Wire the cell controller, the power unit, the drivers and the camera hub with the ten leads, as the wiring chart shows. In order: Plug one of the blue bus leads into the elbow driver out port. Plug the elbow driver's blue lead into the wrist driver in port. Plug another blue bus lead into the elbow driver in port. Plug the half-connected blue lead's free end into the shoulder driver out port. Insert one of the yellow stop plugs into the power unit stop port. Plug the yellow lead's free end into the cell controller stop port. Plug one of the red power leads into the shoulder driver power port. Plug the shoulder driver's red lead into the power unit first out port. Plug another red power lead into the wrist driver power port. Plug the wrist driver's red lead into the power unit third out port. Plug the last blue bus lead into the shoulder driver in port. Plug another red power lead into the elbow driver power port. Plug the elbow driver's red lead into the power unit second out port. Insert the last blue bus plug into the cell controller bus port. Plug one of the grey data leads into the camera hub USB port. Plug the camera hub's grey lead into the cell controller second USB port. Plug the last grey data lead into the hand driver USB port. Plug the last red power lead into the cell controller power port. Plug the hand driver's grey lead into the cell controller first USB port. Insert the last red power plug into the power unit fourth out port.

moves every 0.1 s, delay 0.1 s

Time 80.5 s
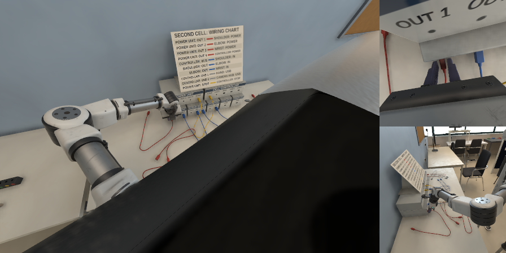C551 R466652386489593534595500530023e417566302 E463551

R503493493
R504486485
R506479479500502500503e493482487
R507471475500505500500e491477482
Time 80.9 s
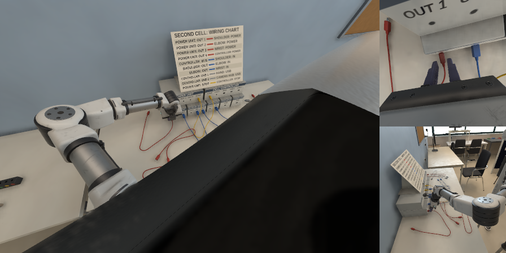C551 R467648381489593534596500530023e416564300 E463551

R504467476500506500500e490477479
R491470488500508499500e489482477
R477478503499510500500
R461488521499510500500
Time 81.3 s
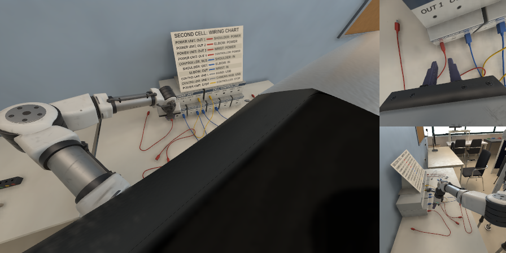C551 R466636374493593536598500520026e412556292 E463551

R450494533500510500500e492510491
R443499540500510500500e494516497
R442500542500510500500e498519504
R444501541500510500500e501522509
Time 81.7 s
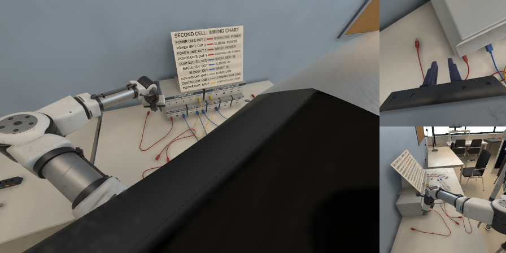C551 R446633388498593535600500505026e409559288 E463551

R448504538501509500500e504522513
R459509530501507500500e506520515
R471515521501505501500
R485522512
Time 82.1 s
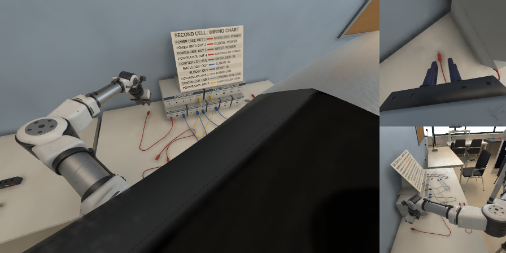C551 R426635402503593536600499494026e410567293 E463551

R494525505500501501500
R499523501
R500517500
R501511500
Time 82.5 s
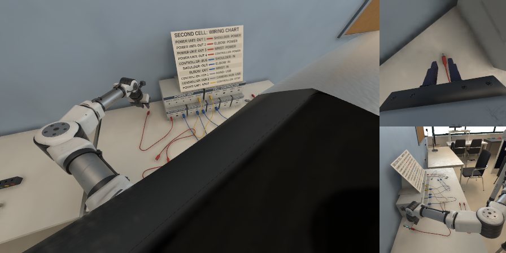C551 R423644404503593536600500492026e411574295 E463551

R501506500
hold
hold
hold
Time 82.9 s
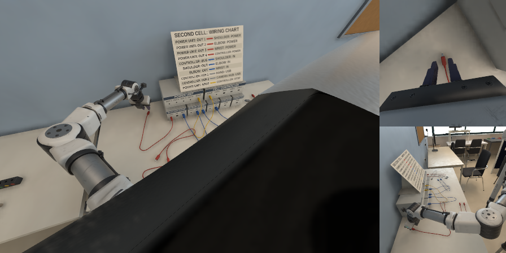C551 R424647404503593536600500492026e412576295 E463551

R500506501
R500513501500501500500e501504503
R500519501
R500520502499501500500
R500520501
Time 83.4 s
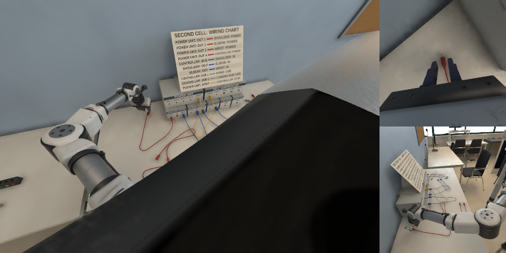C551 R424651404503593536600500491026e412578296 E463551

R501516501
R500510500
R500505500
hold
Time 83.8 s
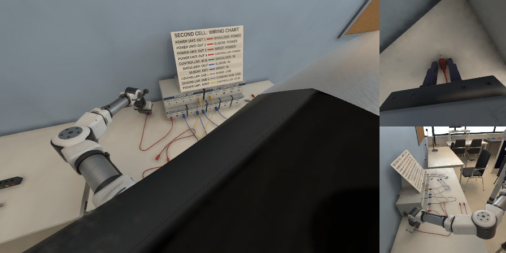C551 R424658405503594535600500490026e413582298 E463551

hold
R500501500500500500474
hold
hold
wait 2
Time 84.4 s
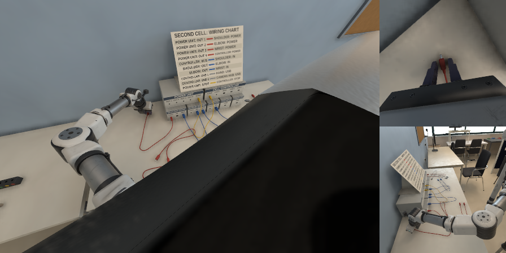C551 R424658405504594535600500490016e413582297 E463551

hold
hold
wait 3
R500497500
R500491499
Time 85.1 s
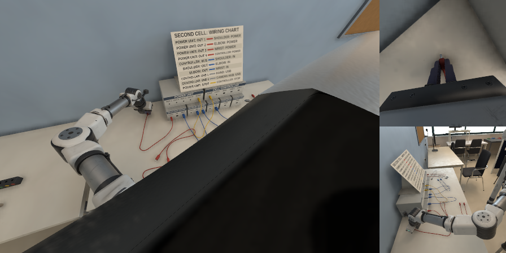C551 R424658405503594535600500490012e413582297 E463551

R500477498501498500500e496483496
R502466495501496500500
R511459490500493500500
R522459485500491499500
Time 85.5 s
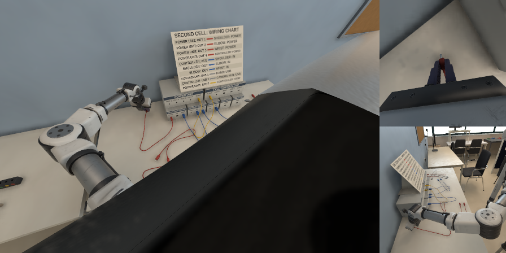C551 R425646402501593536600500496012e411574294 E463551

R536464479500489500500e496466488
R547471473500489500500e499464490
R556476469500489500500e503466495
R559478468500489499500e506469498
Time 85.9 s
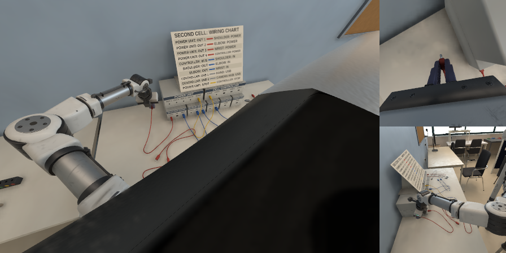C551 R440634393496593536600501510012e410563291 E463551

R558480469500489499500e510473504
R554483473500489499500e513477508
R543490485500491500500
R529497497500494500500
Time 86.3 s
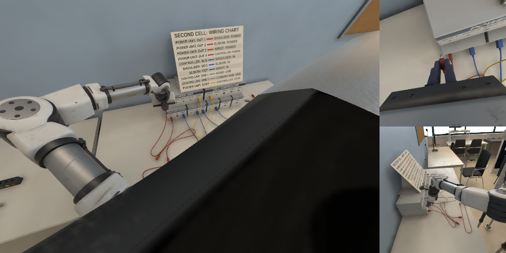C551 R463626382491593536597500525012e413551292 E463551

R513504509
R502507516
R497507516500499500500
R497504511
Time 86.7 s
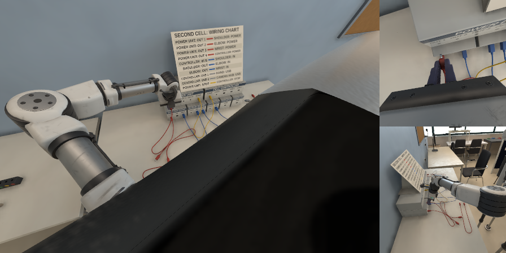C551 R468628386489593535596500529012e418552298 E463551

R498502506
hold
R500500501
hold
hold
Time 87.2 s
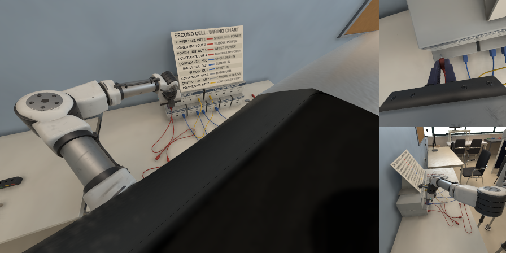C551 R467629388489593535595500530012e419553299 E463551

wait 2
R500501501
R499502502
R499503503
R499504503499500500500
R499504503
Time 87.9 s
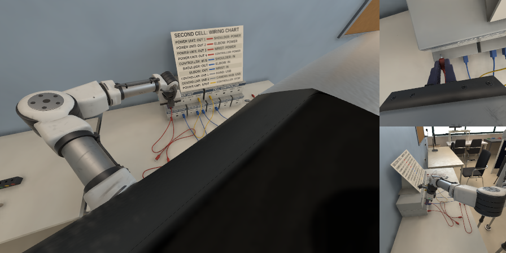C551 R467629389489593535595500530012e419554300 E463551

R499503504
R498502504500501500500
R498501505e502499502
R498500505
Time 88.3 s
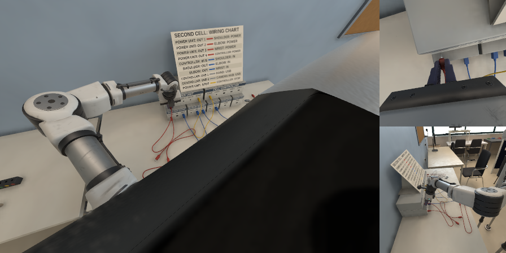C551 R466631390489593535596500529012e419555301 E463551

R499499506
R498500506
R498500507
R498500508
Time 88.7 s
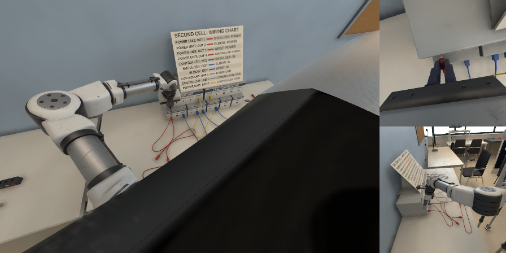C551 R466631392489593534596500529012e420555302 E463551

R497500509
R497500510
R496500512
R497500510
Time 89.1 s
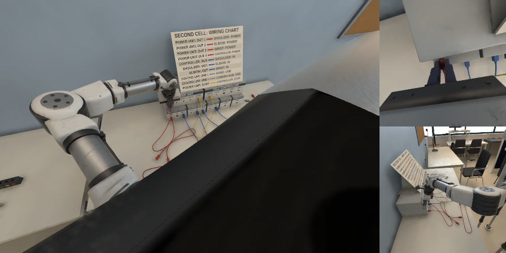C551 R465631394490594533596501529012e421556303 E463551

hold
R500501501501500500500
hold
hold
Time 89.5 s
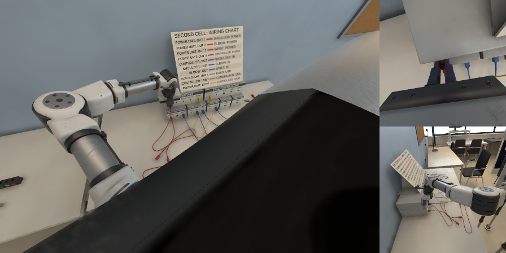C551 R465631394489594533596501529012e421556303 E463551

R500501502501500500500
hold
hold
R500500500502500500500
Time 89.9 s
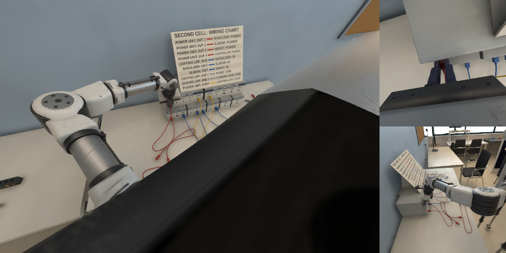C551 R465631394489594533596501529012e421556303 E463551

R500500499
hold
hold
R500500499499500500511
hold
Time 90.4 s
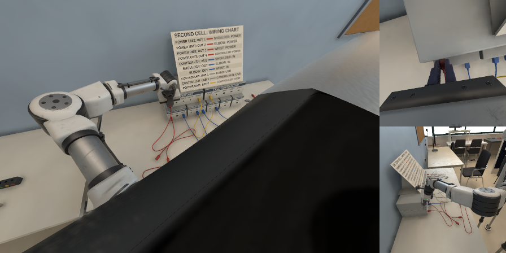C551 R465631393489593535596500529012e420556302 E463551

hold
hold
R501498498
R502496496
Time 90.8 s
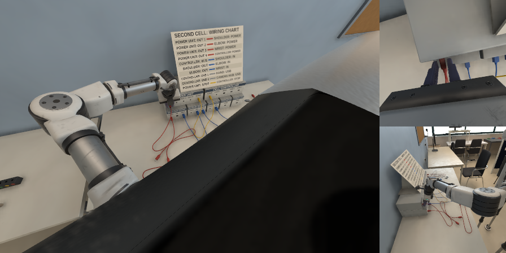C551 R465631393489593534596500529023e420556302 E463551

R503492490
R505488482
R508486472e493483484
R512486461e490483480
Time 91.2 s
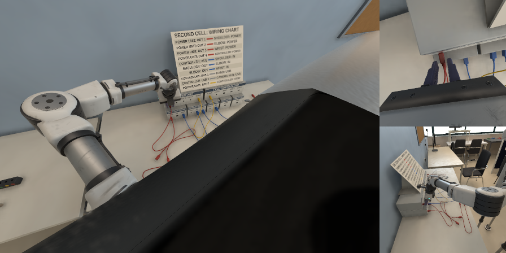C551 R466628389489593534596500529023e419554300 E463551

R515488451e484496477
R517490445e483500476
R516493448e488496479
R513494458e491495483
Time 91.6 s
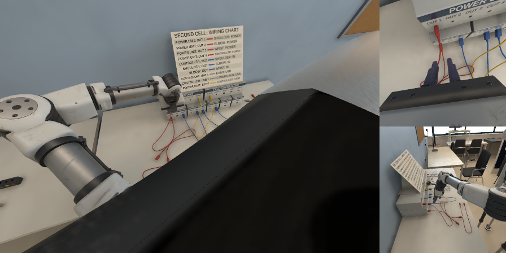C551 R473622367489593535596500529023e412549289 E463551

R509497471e491507490
R505499484e493513496
R502500494e496511500
hold
